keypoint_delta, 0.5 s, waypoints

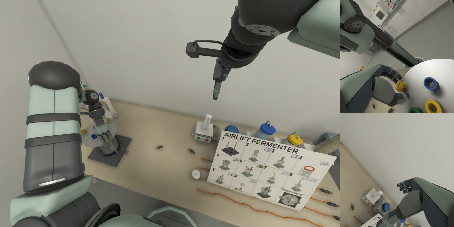R 134 205 300, 0 100 0, 27 0 96, 81, tips 13 -10 103, 18 89 104, 3 90 105, -11 90 102. L -315 521 324, 0 100 0, -48 0 87, 34, tips 12 -16 104, 20 -62 105, 5 -63 105, -8 -34 56. Base. Camera 718, 0 73 68, 100 0 0

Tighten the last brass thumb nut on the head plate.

R502500499499501501499501501 L502500498468500458532501544t500500500i500499501m500501500r500500499 B500500500
